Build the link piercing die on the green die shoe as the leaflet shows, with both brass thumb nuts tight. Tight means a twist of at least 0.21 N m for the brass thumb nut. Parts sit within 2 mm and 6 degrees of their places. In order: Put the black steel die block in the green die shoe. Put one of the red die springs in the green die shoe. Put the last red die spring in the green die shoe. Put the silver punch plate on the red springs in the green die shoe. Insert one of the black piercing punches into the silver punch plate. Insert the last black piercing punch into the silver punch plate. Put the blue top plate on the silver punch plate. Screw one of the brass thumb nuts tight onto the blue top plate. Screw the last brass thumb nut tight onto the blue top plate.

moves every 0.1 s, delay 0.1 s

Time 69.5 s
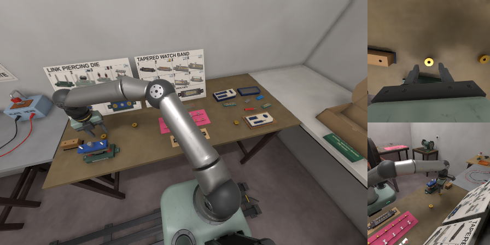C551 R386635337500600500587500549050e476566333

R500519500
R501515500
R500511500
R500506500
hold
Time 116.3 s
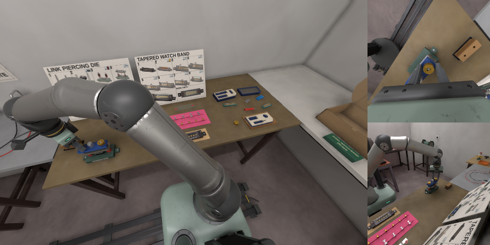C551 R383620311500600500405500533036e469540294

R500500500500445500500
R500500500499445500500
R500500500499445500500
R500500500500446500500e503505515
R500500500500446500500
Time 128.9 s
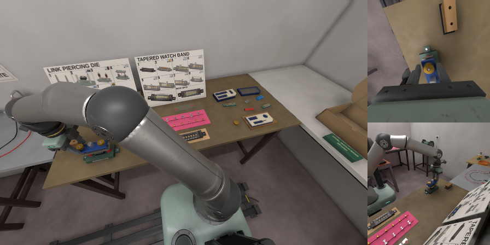C551 R382620311500600500494500600036e467539286

R500500500500496500500
R500500500500477500500
R500500501500456500500
R500500500500447500500
R500500500500446500500
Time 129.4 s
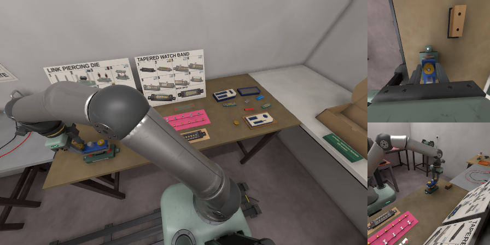C551 R382621311500600500451500587036e468539289

R500500500500445500500e504503515
R500500500500445500500
R501500500500446500500
R500500500500445500500
R500501500500445500500
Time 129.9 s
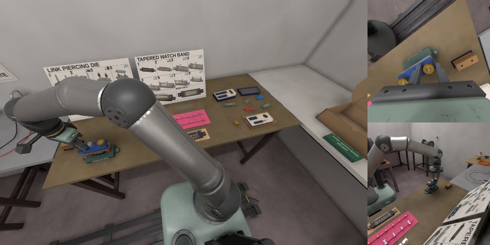C551 R383620311500600500400500502036e469541296

R500501500500446500500
R500500500500446500500
R500500500499445500500
R500500500499445500500e503507516
R500500500500446500500
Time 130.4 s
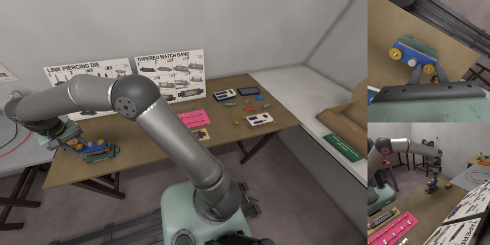C551 R383621311500600499449500414036e471543304

R500500500500446500500
R500500499500445500500
R500500501500445500500
R500500500500446500500
R500500500500446500500e502509516
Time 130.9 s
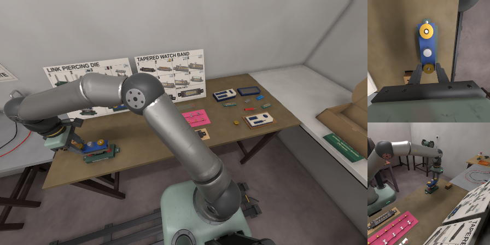C551 R383620311500600500549500413036e472547310

R500500500500445500500
R500501500500445500500
R500500499500446500500
R500500500499446501500
R500501501499446500500
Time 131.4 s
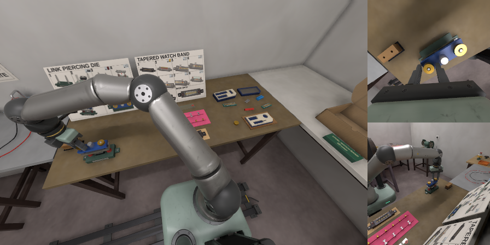C551 R383620310500600500600500498036e472552318

R500500500500445500500e500513513
R500500499500449500500
R500500500500469500500
R499500500500489500500
hold
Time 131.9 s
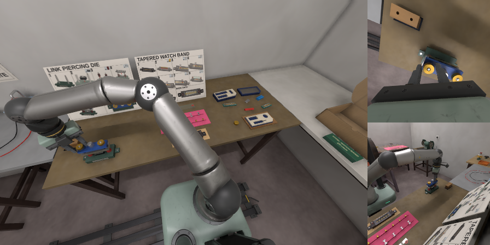C551 R383620311500600500571500570036e472556322

R500500500500501500482
hold
hold
hold
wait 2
R500500500500523501500
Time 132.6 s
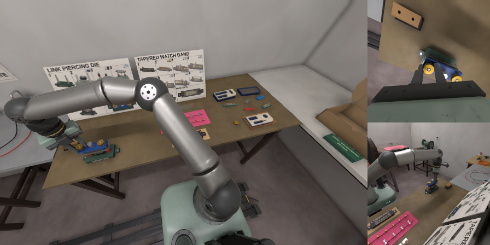C551 R383620311501600500571500570027e472556322

R500500500500546500500
R500500499500554500500e500490490
R500500499500555500500
R500500499500555500500
R500500499500554500500
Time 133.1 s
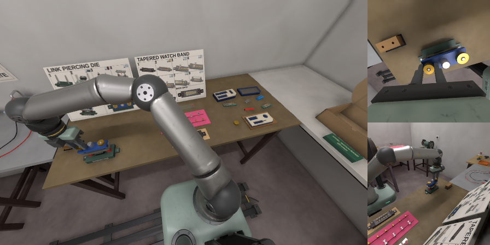C551 R383621311500600500598500481027e472551316

R500500499500554500500
R499500499500555500500e498493488
R499500500500555499500
R499500500500554500500
R499500500500554500500
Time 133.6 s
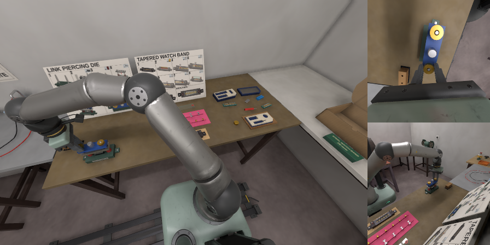C551 R383620311500600500533500406027e472546309

R499500500500555500500
R499500500500555500500
R499500500500555500500
R499500500500555500500e498496490
R499500500500555500500
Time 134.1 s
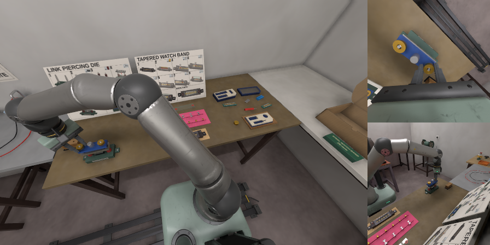C551 R383620311500600500435500424027e471542302

R499500500500554500500
R499500500500554500500
R499500501500555500500
R500500501500555499500
R500500501500554499500
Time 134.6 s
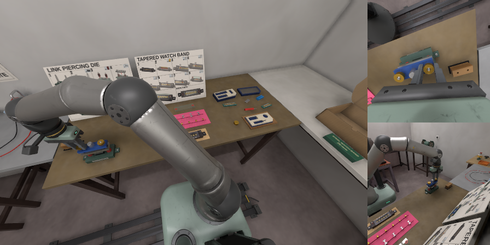C551 R383621310500600499402500519027e469540294

R500500501500554499500
R500500501500555499500
R500500500500555499500
R500500500500555499500e497499491
R500500500500551499514
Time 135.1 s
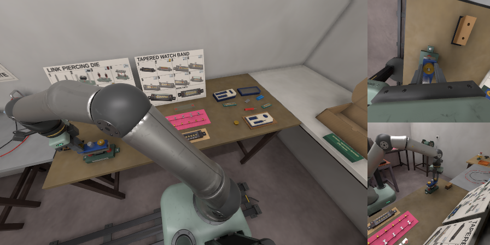C551 R382621311500600499467500594027e467539288

R500500500500531500509
R500500500500507500500
R501500501500478500500
R500501500500456500500
R500500500500447500500
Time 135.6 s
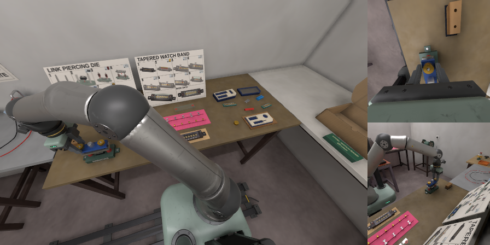C551 R383621311500600499461500592036e467539289

R500500500500445500500
R500500500500445500500
R500500500500445500500
R500500500500446500500e504503515
R500500500500446500500
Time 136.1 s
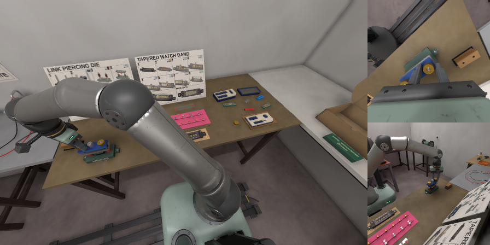C551 R383621311500600500401500512036e469540295

R500500500500445500500
R500500499500445500500
R500500500500446500500
R500500501499446500500
R500500500499445500500
